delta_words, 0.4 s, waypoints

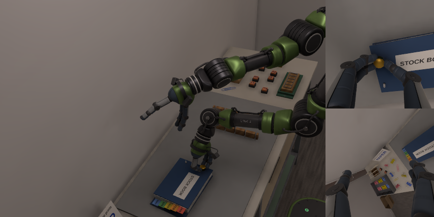R -81 813 938, -61 78 -15, 71 62 33, 126, tips 0 -75 145, 12 74 147, -12 74 146. L 46 1178 1055, 3 100 3, -74 4 -67, 13, tips 0 16 144, 12 -14 145, -12 -14 146. Base. Camera 1243, -6 63 78, 100 10 0

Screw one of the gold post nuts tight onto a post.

R left 1 down 1 tipright 1t500500500i500500500m500500500 L left 1 away 4 cw 41 tipleft 1 close 13t500484494i500514494m500516493 B500500500
